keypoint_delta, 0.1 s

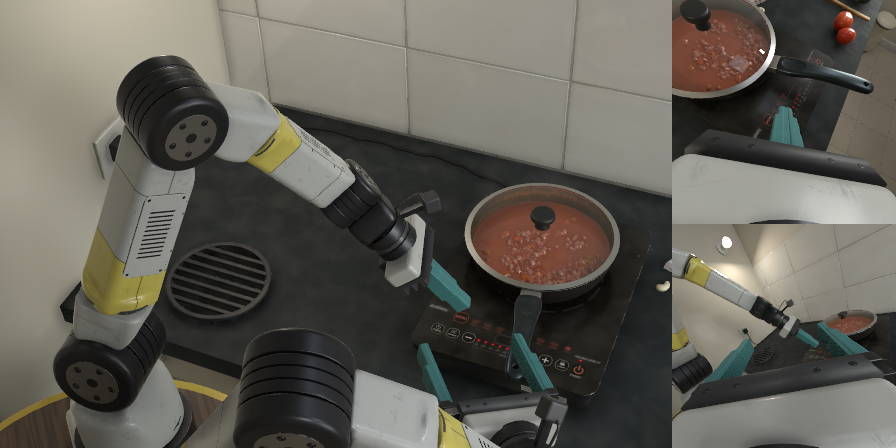R 92 1069 881, -24 7 97, 96 17 22, 110. L 98 1253 1132, 60 80 -8, -13 0 -99, 0. Camera 2240, -5 69 72, 100 7 0

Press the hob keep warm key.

R500500500500500500500500500 L493510493498501496499501505
